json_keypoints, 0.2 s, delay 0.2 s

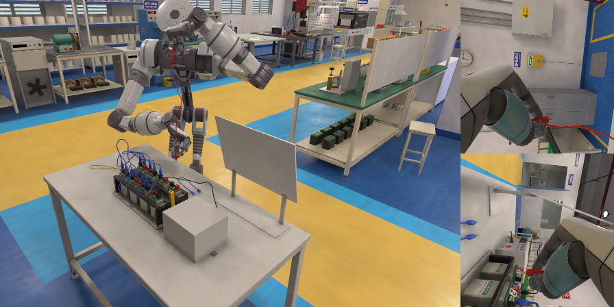R 744 173 194, 90 -10 -44, 20 96 20, 0, tips 21 45 153, 24 73 154, 9 54 80. L 709 168 685, 75 24 -62, -41 90 -15, 0, tips 22 -44 153, 24 -71 155, 9 -56 79. Base. Camera 2145 642 920, -89 -12 -44, -15 99 3
{"right": {"points": [637.1, 184.5, 246.1, 742.5, 163.3, 191.8, 746.5, 182.4, 195.9], "thumb": [21.2, 45.4, 152.8], "index": [24.4, 72.6, 154.0], "middle": [8.8, 54.1, 80.5]}, "left": {"points": [619.6, 139.5, 759.7, 705.1, 176.8, 683.5, 713.3, 158.8, 686.6], "thumb": [22.0, -44.4, 153.0], "index": [24.4, -71.4, 154.9], "middle": [8.9, -55.5, 78.8]}, "base": [0.0, 0.0, 0.000]}

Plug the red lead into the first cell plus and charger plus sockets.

{"right": {"points": [652.7, 186.3, 300.5, 755.8, 167.9, 241.1, 759.4, 187.2, 244.9], "thumb": [23.0, 56.3, 149.7], "index": [25.8, 62.8, 151.2], "middle": [8.8, 54.9, 79.5]}, "left": {"points": [646.0, 157.9, 739.2, 729.8, 191.8, 659.6, 740.0, 175.8, 666.0], "thumb": [24.2, -56.4, 149.2], "index": [26.4, -59.9, 151.3], "middle": [8.9, -55.6, 78.9]}, "base": [0.0, -0.1, 0.000]}
